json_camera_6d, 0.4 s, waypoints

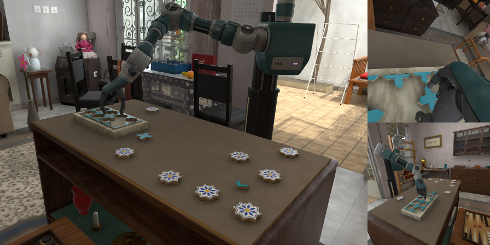R -279 -47 1105, -3 94 33, -99 1 -12, 31, tips 15 15 124, 15 78 126, 7 44 72, -10 40 64, -22 39 56. Base. Camera 1229, 3 -94 -33
{"arm": {"position": [-0.279, -0.047, 1.105], "rotation": [0.119, 0.334, -0.935, -0.992, 0.013, -0.122], "gripper": 0.031, "thumb": [0.015, 0.015, 0.124], "index": [0.015, 0.078, 0.126], "middle": [0.007, 0.044, 0.072], "ring": [-0.010, 0.040, 0.064], "little": [-0.022, 0.039, 0.056]}, "base": [0.000, 0.000, 0.000]}

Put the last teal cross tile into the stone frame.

{"arm": {"position": [-0.166, -0.008, 1.009], "rotation": [0.431, 0.315, -0.846, -0.902, 0.119, -0.416], "gripper": 0.032, "thumb": [0.015, 0.015, 0.124], "index": [0.015, 0.079, 0.126], "middle": [0.006, 0.043, 0.074], "ring": [-0.010, 0.040, 0.066], "little": [-0.021, 0.039, 0.059]}, "base": [0.000, 0.000, 0.000]}
